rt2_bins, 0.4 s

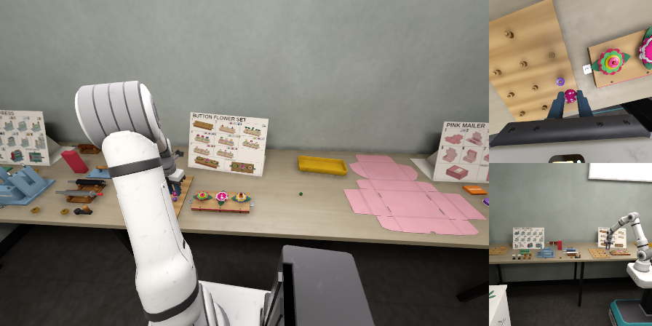R 299 -427 88, 0 1 -100, -99 13 0, 24. Base. Head -82 39. Camera -65 65 684, 10 -77 -63, -99 -13 0

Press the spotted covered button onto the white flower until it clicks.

0 41 107 128 128 128 128 254 128 128 128 128 128
